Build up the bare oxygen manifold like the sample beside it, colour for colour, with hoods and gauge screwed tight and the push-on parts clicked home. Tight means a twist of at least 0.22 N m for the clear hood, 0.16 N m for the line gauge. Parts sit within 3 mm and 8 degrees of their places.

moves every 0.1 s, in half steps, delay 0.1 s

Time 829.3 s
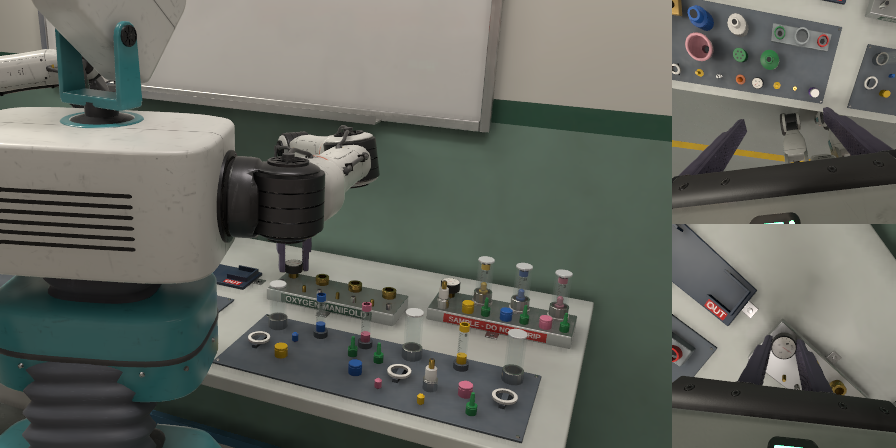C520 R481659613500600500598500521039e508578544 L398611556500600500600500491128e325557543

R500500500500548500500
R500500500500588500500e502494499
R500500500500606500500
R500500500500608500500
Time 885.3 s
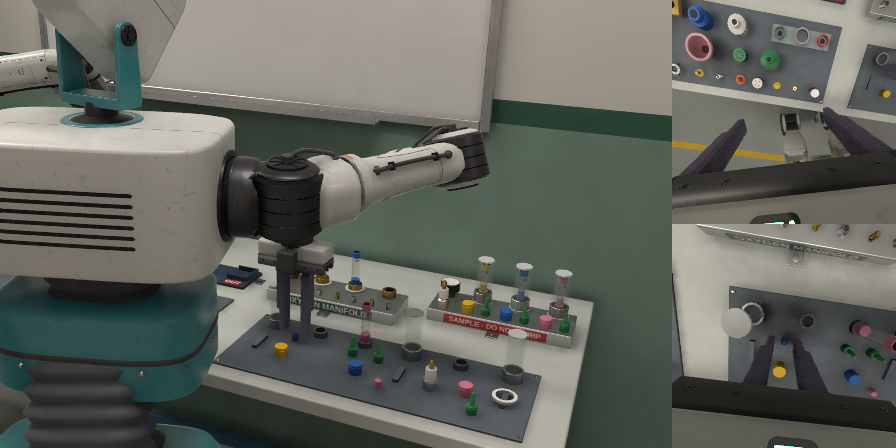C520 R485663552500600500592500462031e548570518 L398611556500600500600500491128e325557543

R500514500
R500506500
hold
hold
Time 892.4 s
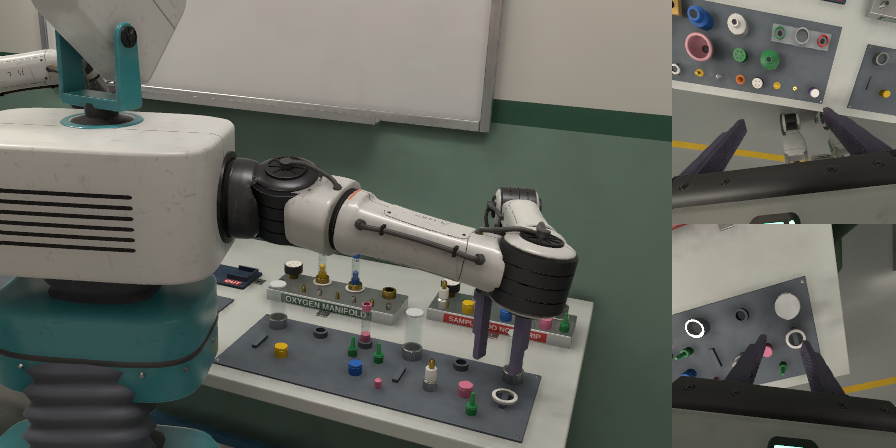C520 R572657509499600500568501427057e556583436 L398611556500600500600500491128e325557543

R513534485499504498500
R504518496
hold
hold
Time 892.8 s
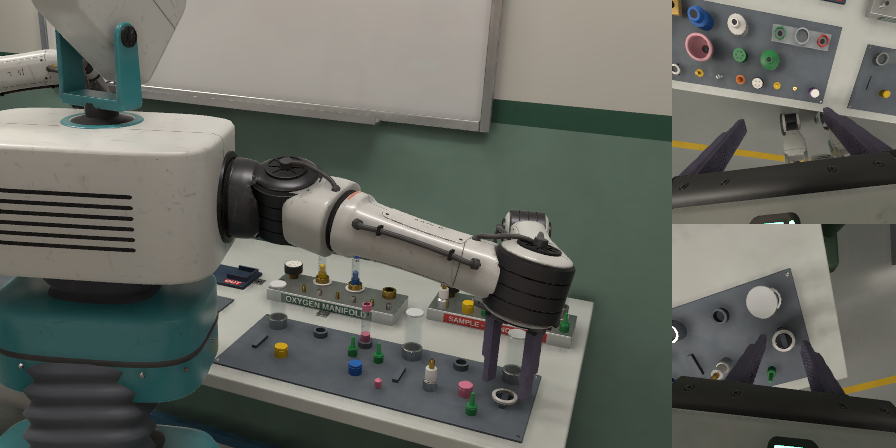C520 R573662507500600500567500426057e556583435 L398611556500600500600500491128e325557543

R500516500
R500530500
R500524500
R498510501
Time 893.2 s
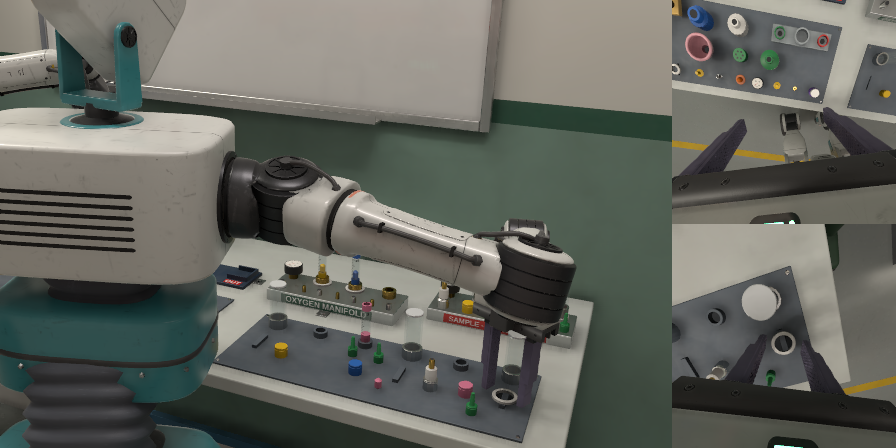C520 R573666507500600499567500426057e556583436 L398611556500600500600500491128e325557543

hold
hold
R500500500500500500480
hold
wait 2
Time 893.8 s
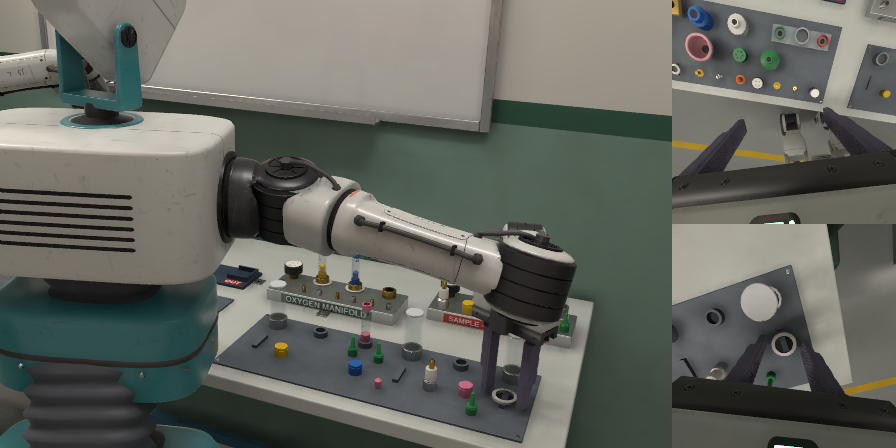C520 R573667507500600500567500426051e556583436 L398611556500600500600500491128e325557543

hold
R500500500500500500496
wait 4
R496482509500498500500
R490464521500494500500
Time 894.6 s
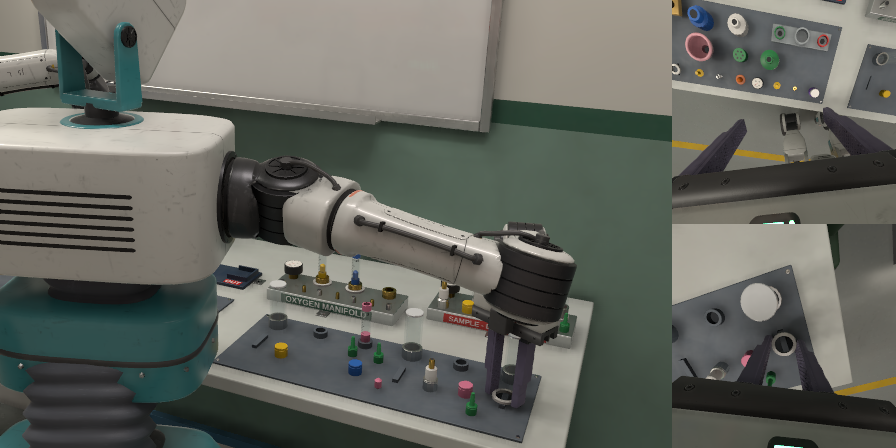C520 R573665508500600500568500426040e556583436 L398611556500600500600500491128e325557543

R479466544500492500500e514496529
R468478565500490500500e523496556
R461486580500488500500
R458490586501488502500
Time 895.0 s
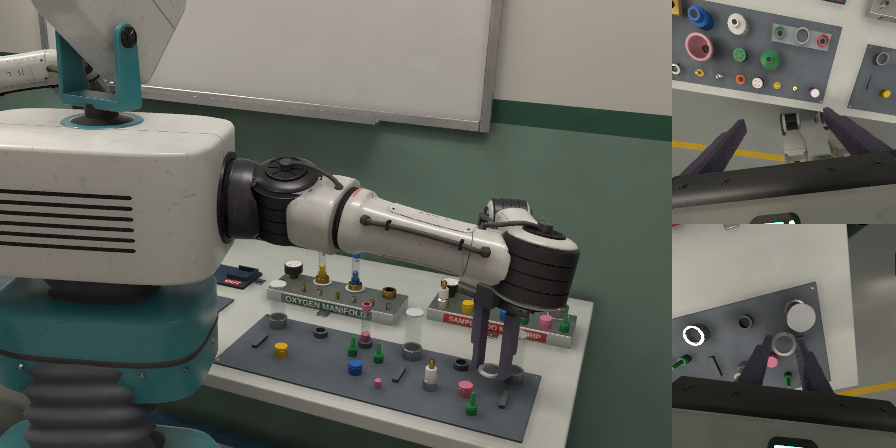C520 R568660518500600500572500431040e559582442 L398611556500600500600500491128e325557543

R456492587501488502500
R457490588500488500500
R457490588502488499500
R455492589503486501500
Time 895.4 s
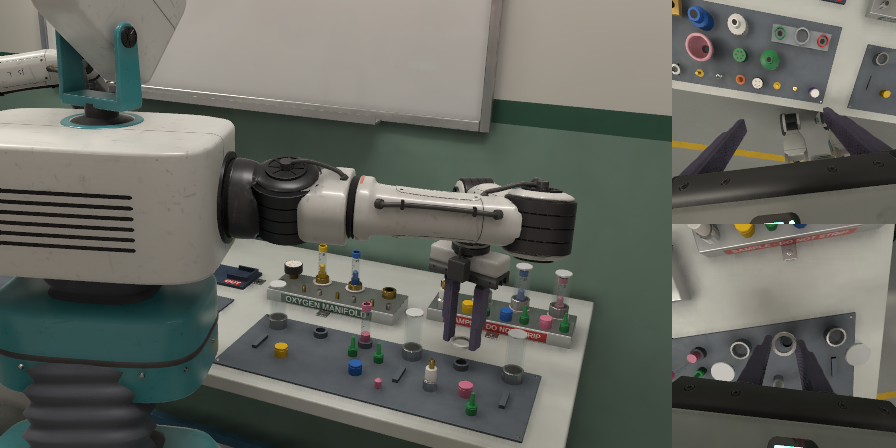C520 R558658538500600499578499438040e564575462 L398611556500600500600500491128e326557543

R455490589501486502500
R457490588500488500500e486472598
R457490588502488499500e480472595
R457490588502488499500
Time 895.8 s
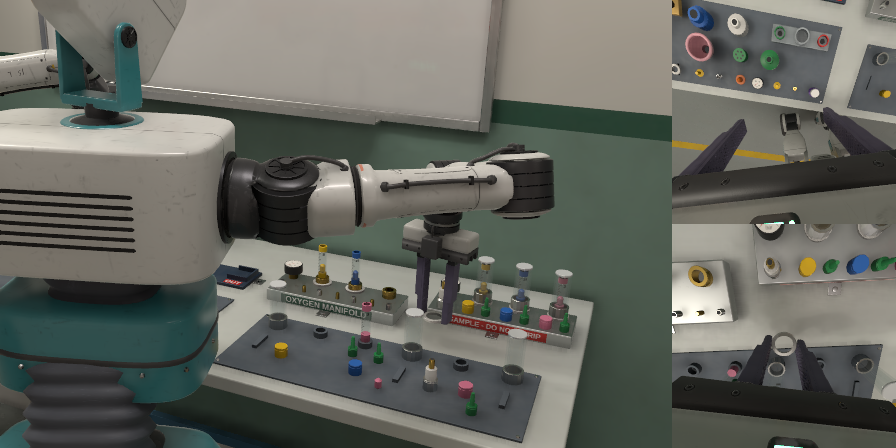C520 R548656557500600499584500446040e563569484 L398611556500600500600500491128e326557543

R456490587500488500500
R457490588503486501500
R458492586503486501500
R459494583502488499500
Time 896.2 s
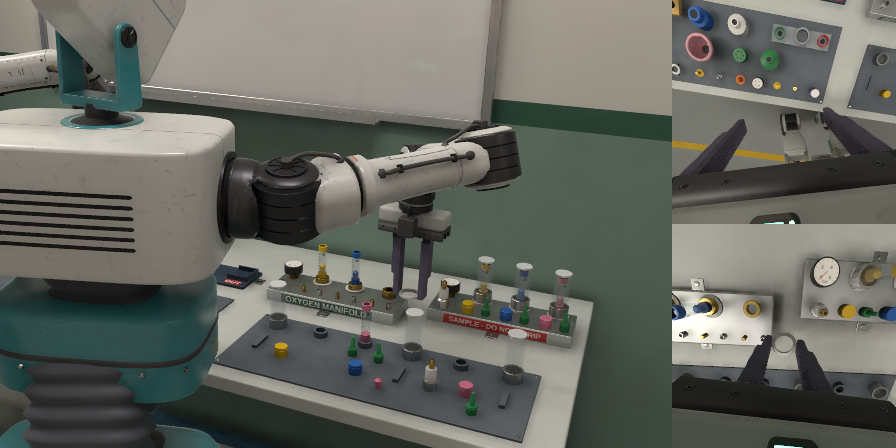C520 R537653579500600499590500456040e554566509 L398611556500600501600500491128e326557543

R466502571502490499500
R475514553502492499500
R486522529
R494524514500498500500
